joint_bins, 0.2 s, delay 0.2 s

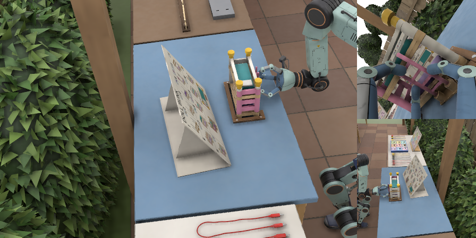R joints 51 61 118 130 109 1, 412 -307 78, 99 -2 15, 15 0 -99, 44, tips 0 -29 132, 27 14 133, -27 14 133. Torso joints 196. Base. Camera 720 925 1164, 1 -70 -71, -99 8 -10

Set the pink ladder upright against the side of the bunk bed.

128 128 128 128 128 128 57 128 128 128 129 128 128 128 129 129 128 128 128 128
